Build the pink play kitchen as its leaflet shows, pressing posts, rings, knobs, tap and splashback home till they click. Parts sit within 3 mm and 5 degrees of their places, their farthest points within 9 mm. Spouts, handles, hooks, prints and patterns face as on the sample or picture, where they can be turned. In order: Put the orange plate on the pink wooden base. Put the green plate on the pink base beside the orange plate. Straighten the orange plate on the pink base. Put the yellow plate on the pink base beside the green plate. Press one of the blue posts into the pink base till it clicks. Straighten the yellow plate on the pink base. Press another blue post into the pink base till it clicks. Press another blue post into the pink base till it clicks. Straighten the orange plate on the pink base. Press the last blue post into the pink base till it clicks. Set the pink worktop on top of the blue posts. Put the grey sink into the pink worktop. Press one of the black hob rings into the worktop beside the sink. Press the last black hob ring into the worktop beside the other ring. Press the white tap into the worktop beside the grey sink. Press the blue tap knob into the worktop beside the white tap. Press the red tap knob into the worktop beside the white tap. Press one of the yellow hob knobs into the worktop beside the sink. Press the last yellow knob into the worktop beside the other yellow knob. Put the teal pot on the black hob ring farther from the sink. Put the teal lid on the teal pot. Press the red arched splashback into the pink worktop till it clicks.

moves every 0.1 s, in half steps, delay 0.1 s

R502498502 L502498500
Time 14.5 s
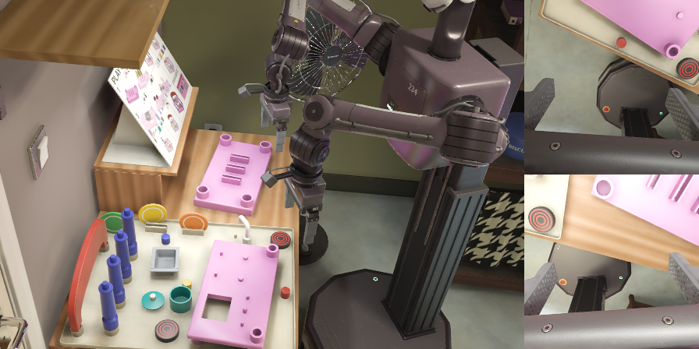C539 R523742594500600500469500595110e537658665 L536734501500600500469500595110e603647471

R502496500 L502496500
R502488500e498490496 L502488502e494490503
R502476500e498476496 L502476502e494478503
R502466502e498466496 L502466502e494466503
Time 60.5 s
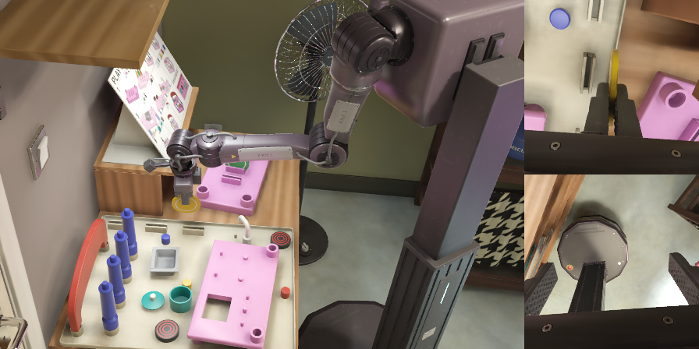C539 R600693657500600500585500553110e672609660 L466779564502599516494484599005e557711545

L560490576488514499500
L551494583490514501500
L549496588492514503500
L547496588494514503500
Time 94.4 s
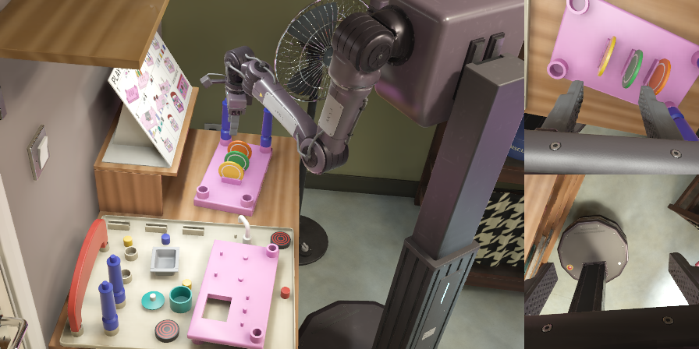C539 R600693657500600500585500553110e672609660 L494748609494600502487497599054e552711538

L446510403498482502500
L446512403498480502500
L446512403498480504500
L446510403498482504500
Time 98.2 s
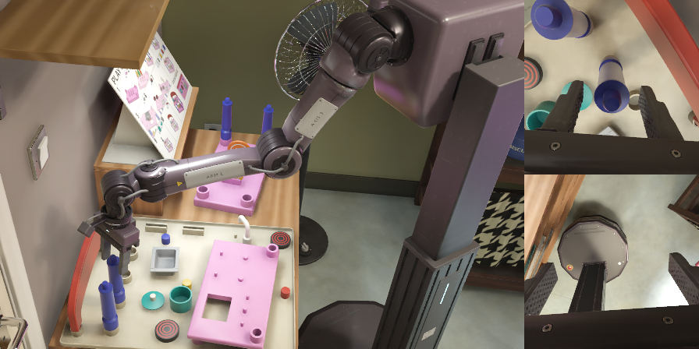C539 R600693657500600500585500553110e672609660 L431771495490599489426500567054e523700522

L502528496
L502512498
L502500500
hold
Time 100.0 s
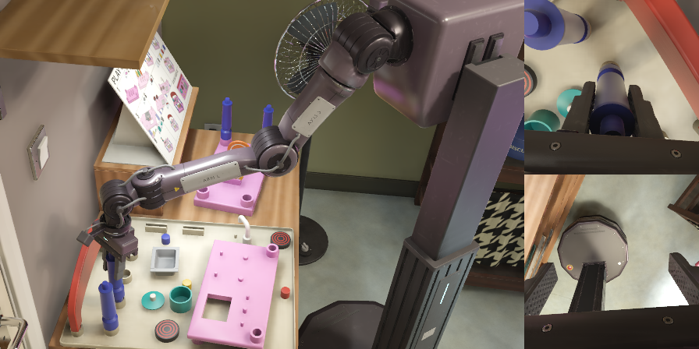C539 R600693657500600500585500553110e672609660 L430774494490599489426500567031e521699521

L526476544500510498500
L539478566500516498500
L549478584500520498500
L553480591502524498500
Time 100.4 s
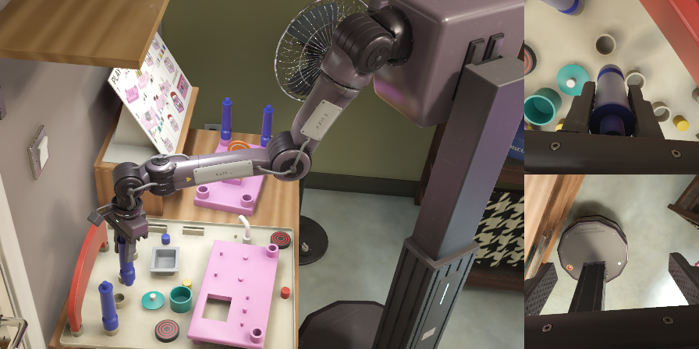C539 R600693657500600500585500553110e672609660 L437769506490599490432501573031e529704524

L554480593502524498500
L551482591502522498500
L551482591500522498500
L552484593500522498500
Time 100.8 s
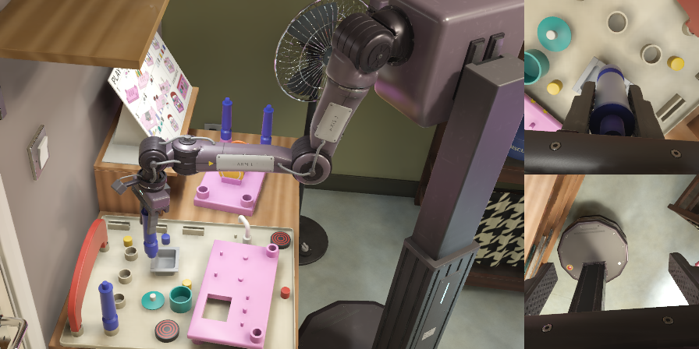C539 R600693657500600500585500553110e672609660 L448765526490599492446501584031e543709528

L550484595502522500500
L548486594502522500500
L548488596500522500500
L546492596500522500500
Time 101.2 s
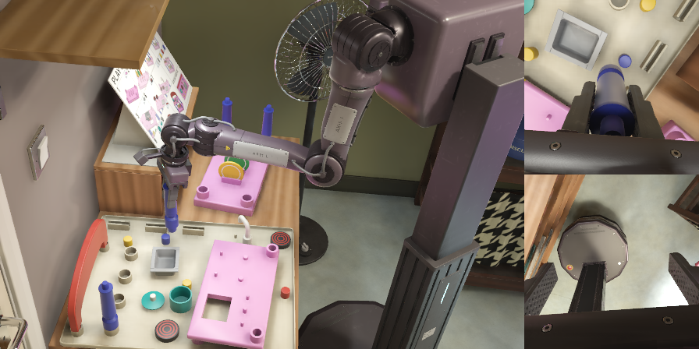C539 R600693657500600500585500553110e672609660 L459762548489599494461502592031e552711529

L542494598500522500500
L540496598500522500500
L538496599502522502500
L536498599502522502500
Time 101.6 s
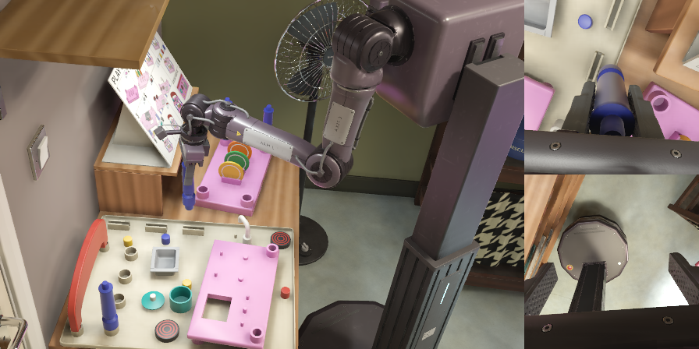C539 R600693657500600500585500553110e672609660 L468761570488599495478502597031e554711528

L532500595502520502500
L527502586502518502500
L518500562502514502500
L512500539502508502500
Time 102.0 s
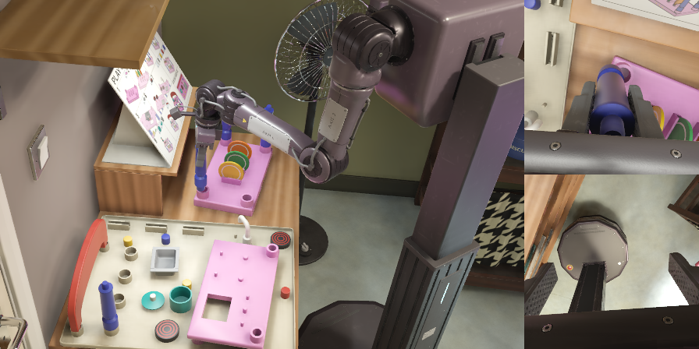C539 R600693657500600500585500553110e672609660 L473762588486599498491501600031e551711531

L506498518
hold
hold
hold
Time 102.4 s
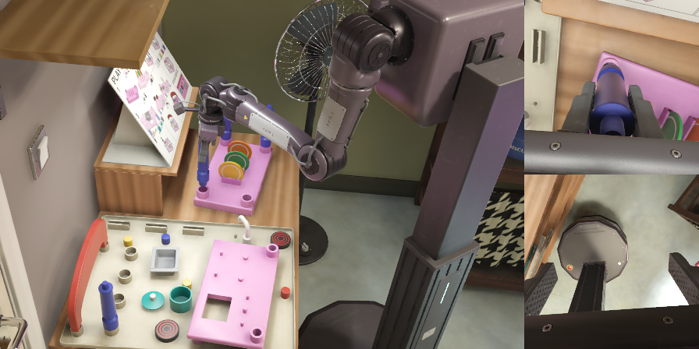C539 R600693657500600500585500553110e672609660 L475762594485599499494500600031e550711533

hold
hold
hold
L500498498
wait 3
L502510498
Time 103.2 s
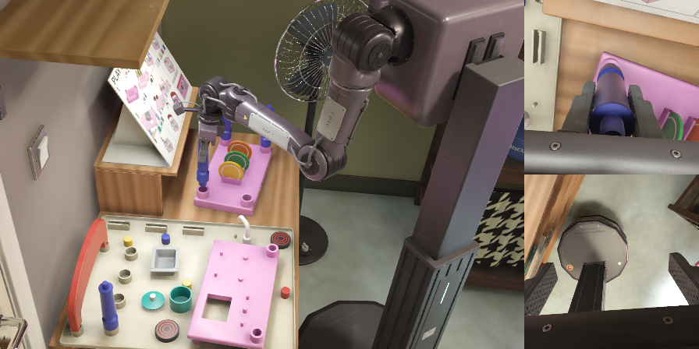C539 R600693657500600500585500553110e672609660 L475762593485599499494500600031e550711533

L502520498
L500524498
L500524498
L502524500
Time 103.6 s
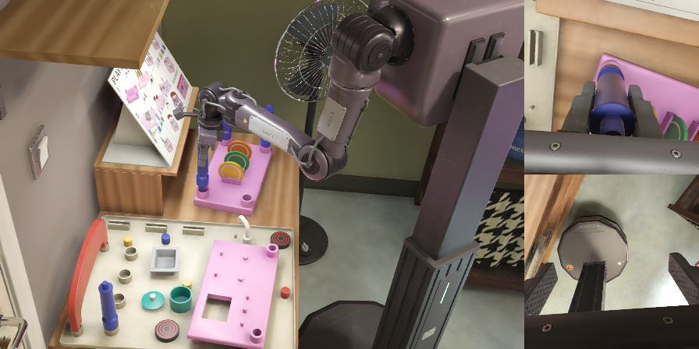C539 R600693657500600500585500553110e672609660 L475767593485599499494500600031e550711533

L502524500
L502518498
L502512498
L502512498
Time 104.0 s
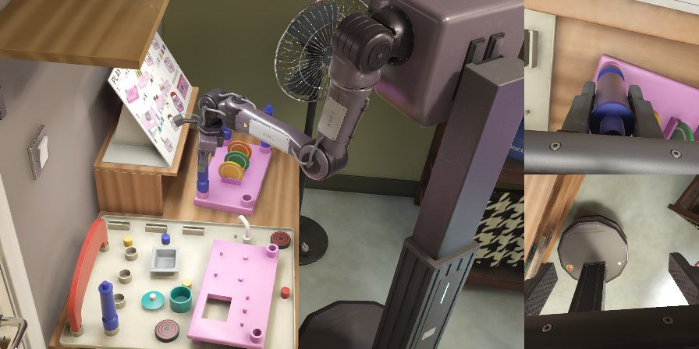C539 R600693657500600500585500553110e672609660 L475771593485599499494500600031e551711534

L502518498
L502524498e496500500
L502530498e496500498
L502532496
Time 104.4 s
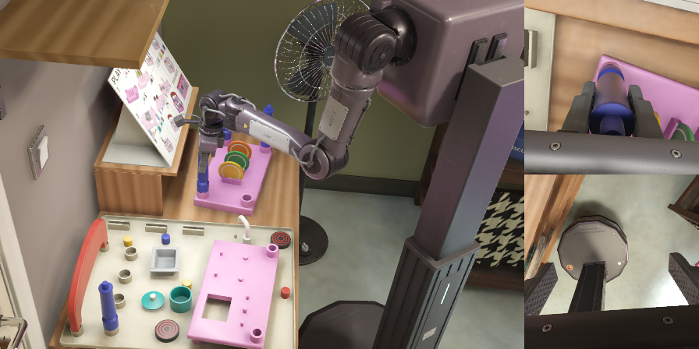C539 R601693657500600500585500553110e672609660 L475772593485599499494500600031e550711534

hold
L502530496
hold
L502528496
L502514498
L502502498500500498512
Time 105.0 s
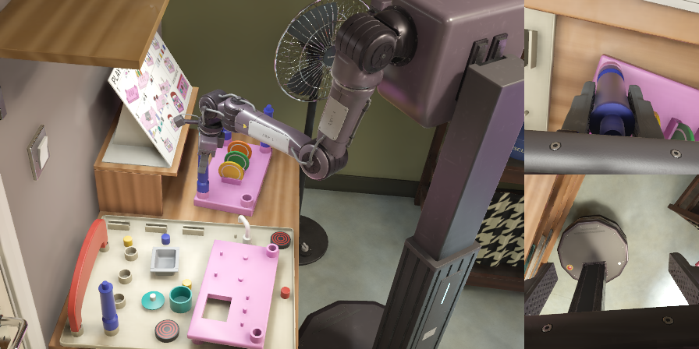C539 R601693657500600500585500553110e672609661 L475772593485599499494500600031e549711534

L502498498
hold
hold
L502494498
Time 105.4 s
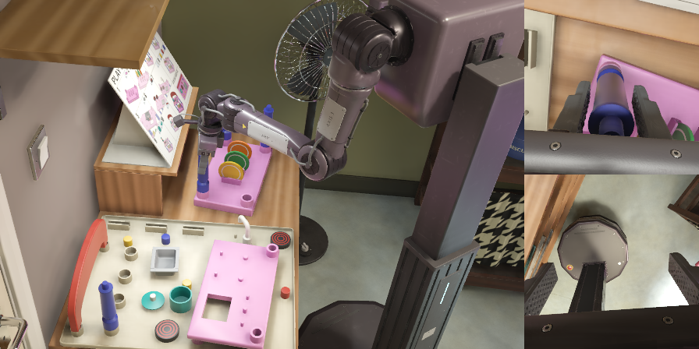C539 R600693658500600500585500553110e672609660 L475772594485599499494500600041e550711533

L502480498
L502464498
L502444498
L502426498
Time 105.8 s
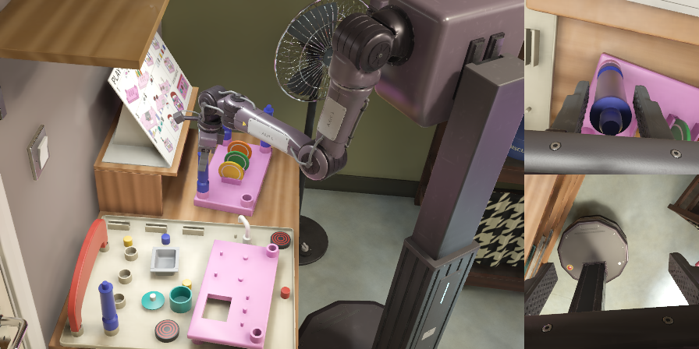C539 R600693657500600500585500553110e672609660 L475768594486599499494500600043e550711533

L509428505500500498500
L520440516500500496483
L534464535501504494500
L544490554501508492500
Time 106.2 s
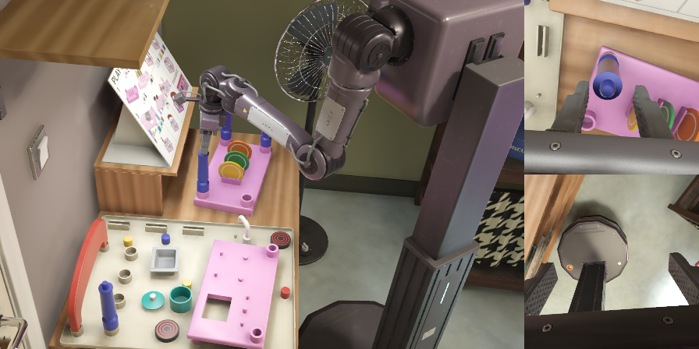C539 R600693657500600500585500553110e672609660 L477753595487599499494500600043e549711533

L547518568501512490500
L546536576501516492500
L546546578501516492500
L546548574499516494500
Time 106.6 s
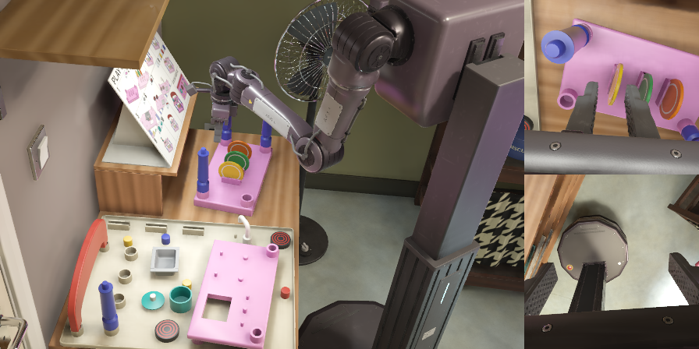C539 R600693657500600500585500553110e672609660 L486756610493600500503500600026e549710541

L544550574499516494500
L541552572501514494500
L539548566502512496500
L534542557500510498500
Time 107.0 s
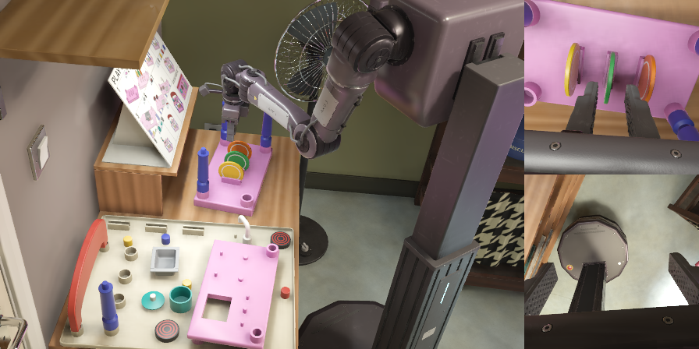C539 R600693657500600500585500553110e672609660 L496767627499600500514500599026e548708552

L524530542500508498500
L515520525
L507518509502502500500
L502522500
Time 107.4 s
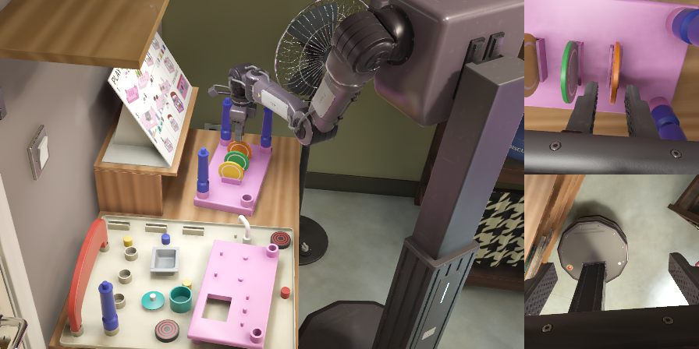C539 R600693658500600500585500553110e672609660 L501774636500600499520501598026e547705559

L500532496
L500536498
L502532498
L500522498
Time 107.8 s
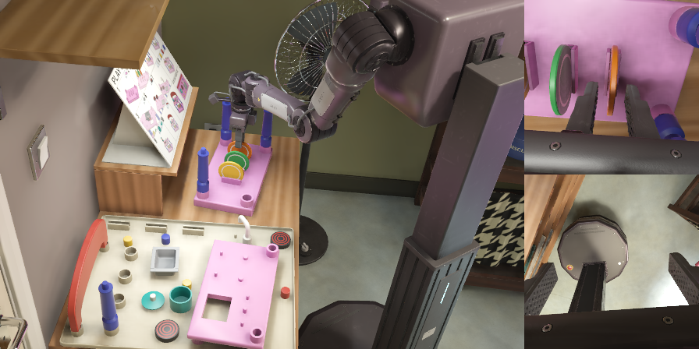C539 R600693657500600500585500553110e672609660 L501782637500600500521500598026e546704561

L500510498
hold
hold
hold
hold
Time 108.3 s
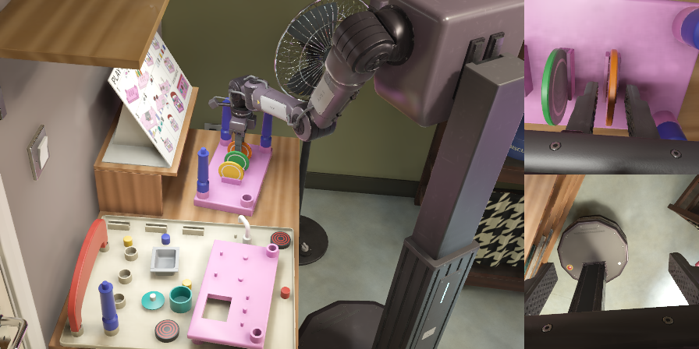C539 R600693657500600500585500553110e672609660 L501785637500600500521500598026e546704562

L502498498500500500474
hold
hold
L500498496
hold
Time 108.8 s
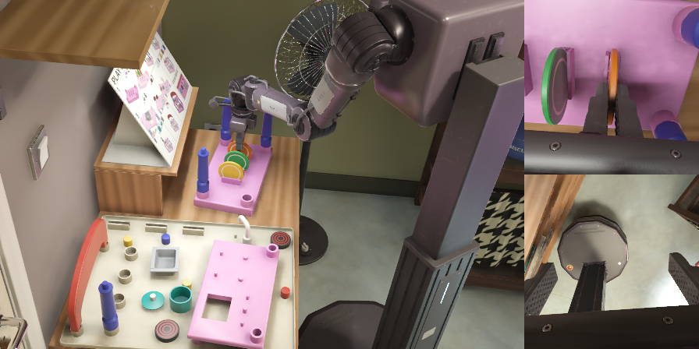C539 R600693657500600500585500553110e672609660 L502785637500600500521500598005e546704562

hold
L502498498
L504498498
hold
L504502498
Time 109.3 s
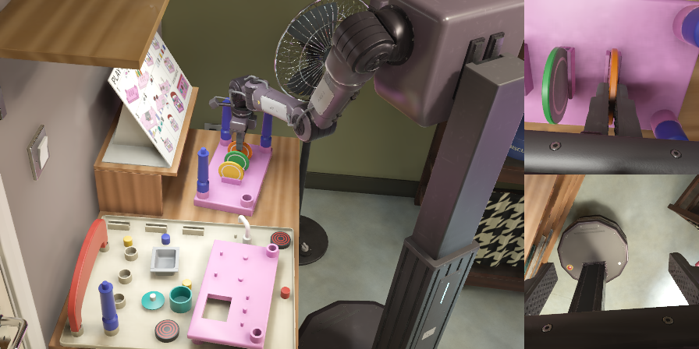C539 R600693657500600500585500553110e672609660 L502785637500600500521500598005e546704562

L502502498
hold
hold
L502502498500500500510
L502502498500500500506
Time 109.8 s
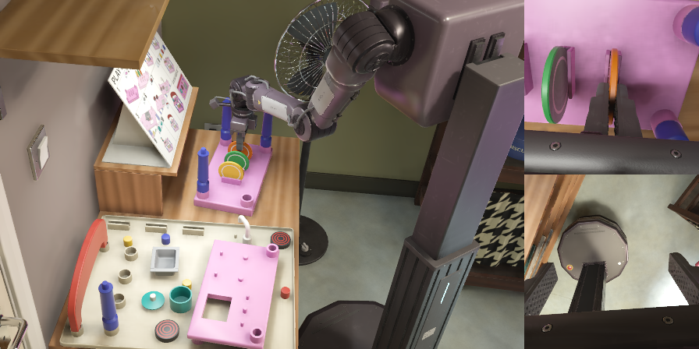C539 R600693657500600500585500553110e672609660 L502785637500600500520500598005e546704562

hold
hold
L500496498
L500480496
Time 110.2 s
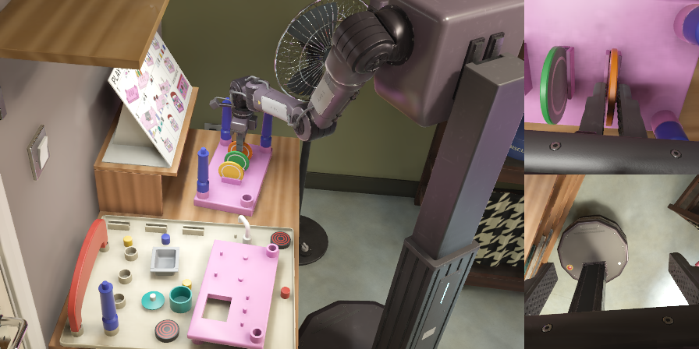C539 R600693657500600500585500553110e672609660 L502785637500600500520500598011e546704562

L502462496
L500454496
L499456492
L493468473500498500500
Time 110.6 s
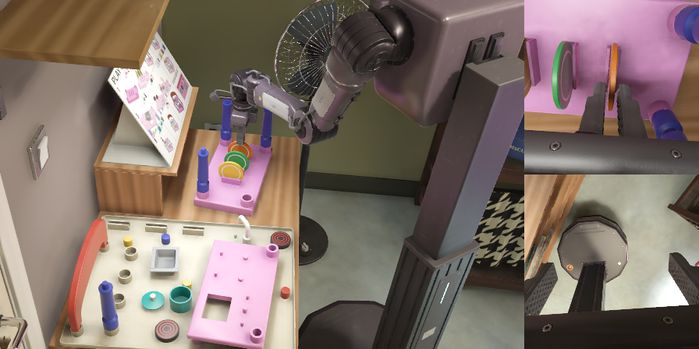C539 R600693657500600500585500553110e672609660 L502778637500600500521500598011e547705560

L487480451500494500500
L480486424500490500500
L474484404500488502500
L473484396500488502500
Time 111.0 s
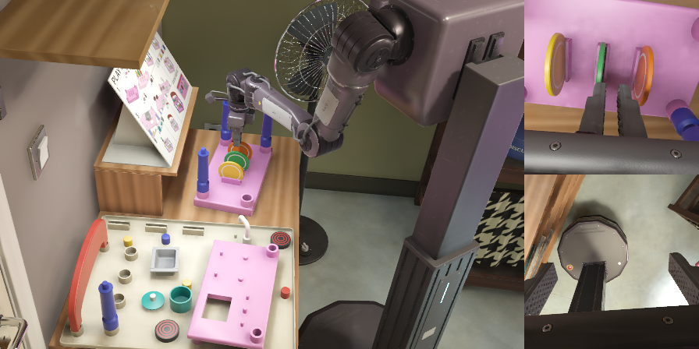C539 R600693658500600500585500553110e672609660 L499773624499600500515500599011e550708551

L471486394500486502500
L469486397498486502500
L468486397498488502500
L466486397500486502500
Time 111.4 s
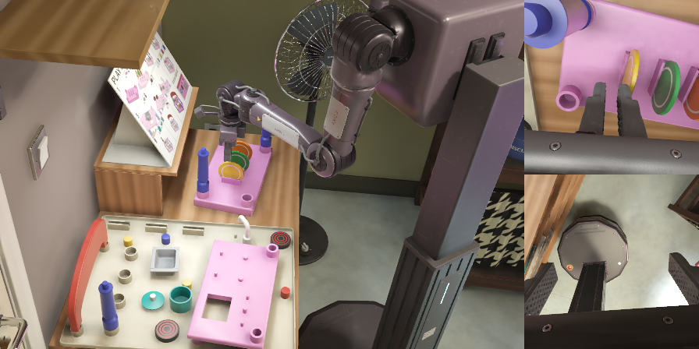C539 R600693657500600500585500553110e672609660 L492770601498600500505500600011e556711537

L466486397500486502500
L464486399498486502500
L462486399498486502540
L460484400498486502540
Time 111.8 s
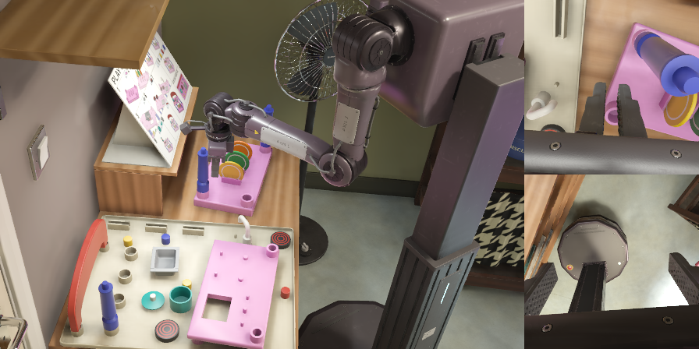C539 R600693657500600500585500553110e672609660 L485767582496600500496500600011e562711530

L458482402500486502540
L456484402500486504540
L452484402498486504500
L452484402498486502500
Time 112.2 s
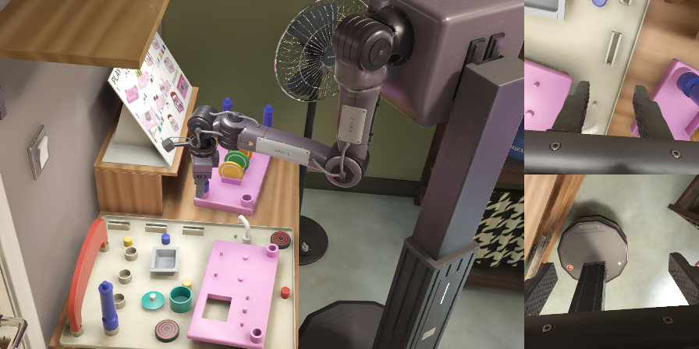C539 R600693657500600500585500553110e672609660 L474763557494600499484500599049e564711530

L452484404498486502500
L452484404498486504500
L450486403498484504500
L452488402498484504500
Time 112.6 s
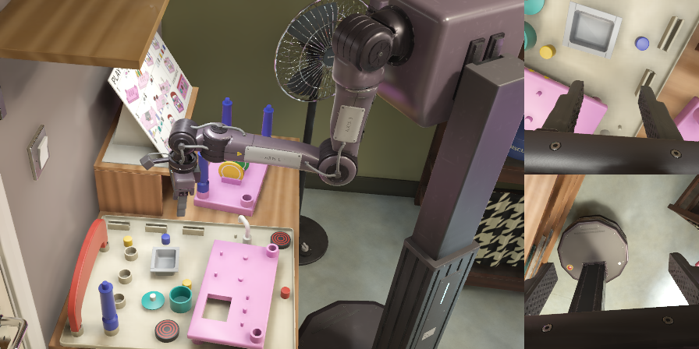C539 R600693657500600500585500553110e672609660 L463760536492600498473500596054e559711531

L452488402498486504500
L452488402498486504500
L452490402498486502500
L452492402498486502500
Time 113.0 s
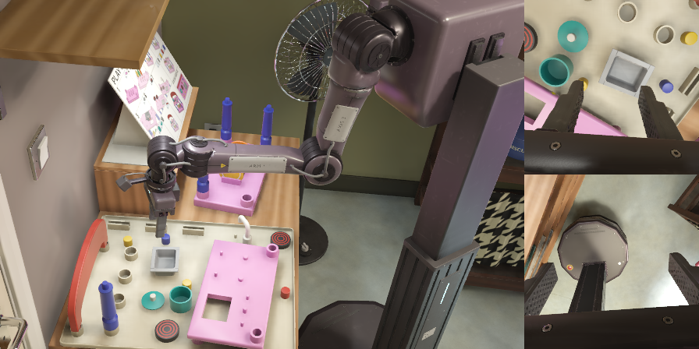C539 R600693657500600500585500553110e672609660 L452758514490599496462500593054e548710530

L454492400496486504500
L454492402496486504500
L454492404498486504500
L457492410498486504500
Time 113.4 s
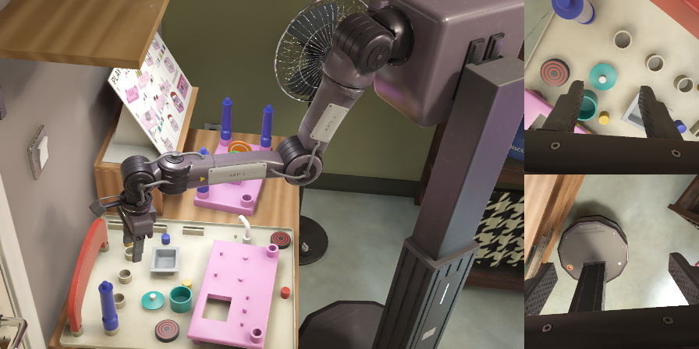C539 R600693657500600500585500553110e672609660 L441757493489599494452500588054e535706524

L462492417498488502500
L472494439498492502500
L484496461498494502500
L496496482
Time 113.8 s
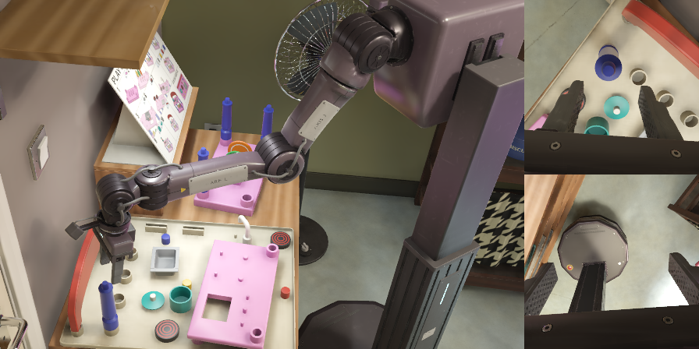C539 R600693657500600500585500553110e672609660 L433756477488599493446500584054e524699516

hold
hold
hold
hold
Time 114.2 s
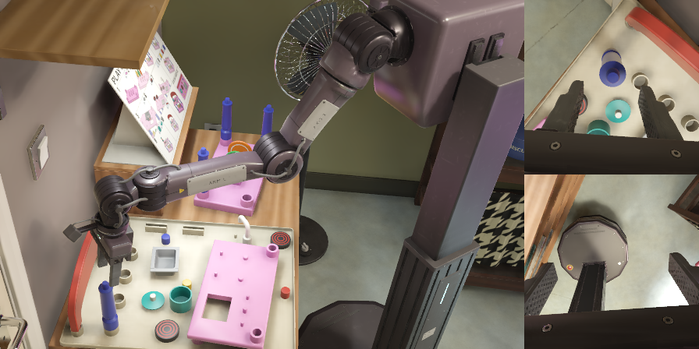C539 R600693657500600500585500553110e672609660 L433756476488599492445500584054e523699515

hold
L498514498
L496534496
L494552497
L494564497
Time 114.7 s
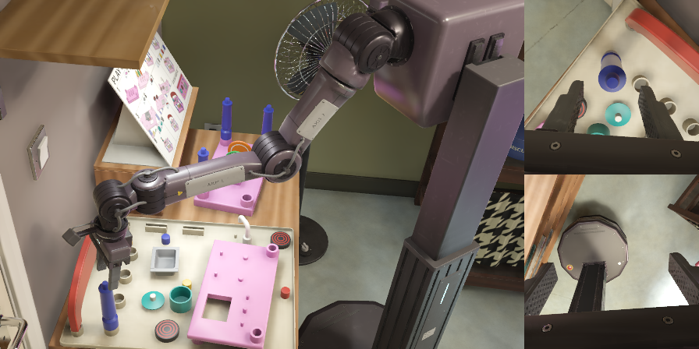C539 R600693657500600500585500553110e672609660 L432758475488599492445500584054e522698515

L493566495
L493562495
L495546494
L500528496
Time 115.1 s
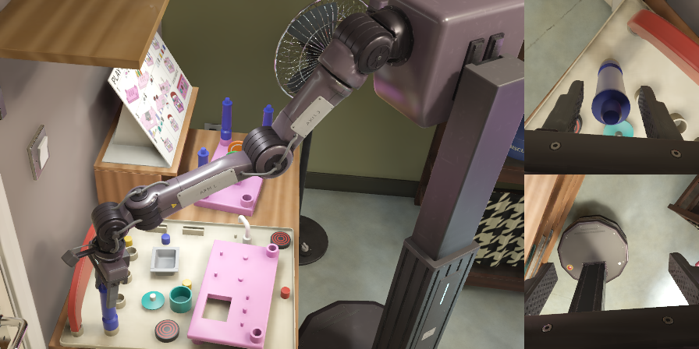C539 R600693657500600500585500553110e672609660 L430773474488599492445500584054e516693513

L502512500
hold
hold
L504496500500500500466
